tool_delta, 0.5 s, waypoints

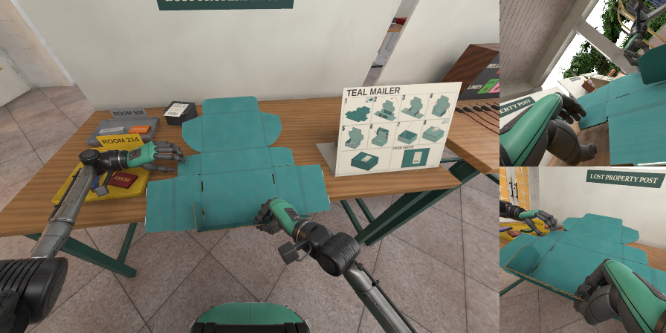R 24 467 224, -56 82 15, -18 -30 94, 0, tips 14 33 123, 21 44 123, 4 47 124, -12 48 118, -27 47 109. L -256 434 412, 66 69 31, -71 70 -6, 50, tips 15 -14 124, 21 -80 126, 4 -79 125, -12 -80 121, -27 -82 109. Base. Head 0 39. Camera 1279, 0 73 68, 100 0 0

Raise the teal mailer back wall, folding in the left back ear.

R498501502501500500500t507533485i497477486m501494496r500498499l500501500 L504484518500500500489t500495500i500506500m500505500r500505500l500506500 B500500500
